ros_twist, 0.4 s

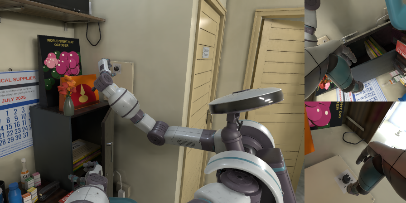R 946 -302 1556, 18 -98 -11, 52 0 86, 50, tips 21 10 153, 21 107 155, 9 54 92. L 749 176 1094, 98 0 -20, 0 100 1, 70, tips 21 -13 153, 30 -103 155, 6 -103 154. Camera 64 792 1678, 44 -86 -24, -88 -46 5

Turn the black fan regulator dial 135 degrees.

right_twist: {linear: {x: -0.002, y: 0.029, z: 0.005}, angular: {x: 0.00, y: 0.10, z: 0.00}}
right_gripper: {position: 0.052}
right_thumb: {thumb_x: 0.000, thumb_y: 0.000, thumb_z: 0.000}
right_index: {index_x: 0.000, index_y: 0.000, index_z: 0.000}
right_middle: {middle_x: 0.000, middle_y: 0.001, middle_z: 0.003}
left_twist: {linear: {x: 0.000, y: 0.000, z: 0.000}, angular: {x: 0.00, y: 0.00, z: 0.00}}
left_gripper: {position: 0.071}
left_thumb: {thumb_x: 0.000, thumb_y: 0.000, thumb_z: 0.000}
left_index: {index_x: 0.000, index_y: 0.000, index_z: 0.000}
left_middle: {middle_x: 0.000, middle_y: 0.000, middle_z: 0.000}
